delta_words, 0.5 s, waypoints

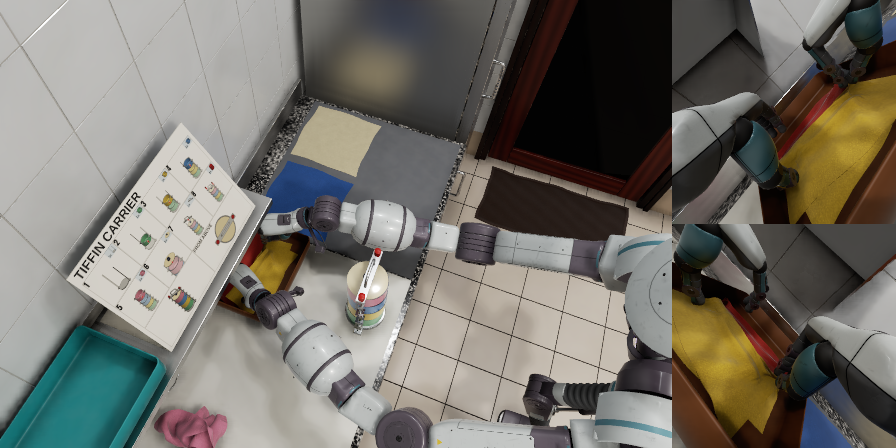R -220 1478 831, -40 90 16, -92 -40 -4, 0, tips 21 44 152, 31 58 153, 6 56 153. L -295 1476 661, -40 90 18, 59 40 -70, 74, tips 21 -12 153, 30 -106 155, 6 -107 154. Base. Camera 1519, 0 86 51, 100 0 0

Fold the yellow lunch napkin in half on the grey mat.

R left 1 down 1 tipaway 0t503519493i498488494m501496498 L down 4 open 14t501512500i500497500m500498500 B500500500
